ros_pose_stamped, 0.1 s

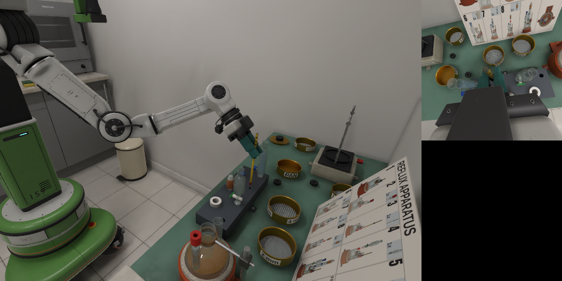R 956 337 196, 71 -2 -71, -3 -100 0, 13. Base. Camera 1154 -251 553, -47 75 -47, 84 54 2
pose: {position: {x: 0.9561, y: 0.3369, z: 0.1957}, orientation: {x: 0.923, y: -0.016, z: 0.384, w: 0.005}}
gripper: {position: 0.0135}
base: {forward: 0.0000, left: 0.0000, turn_left: 0.000}

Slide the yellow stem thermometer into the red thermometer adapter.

pose: {position: {x: 0.9560, y: 0.3347, z: 0.2408}, orientation: {x: 0.924, y: -0.016, z: 0.382, w: 0.007}}
gripper: {position: 0.0000}
base: {forward: 0.0000, left: -0.0001, turn_left: 0.000}
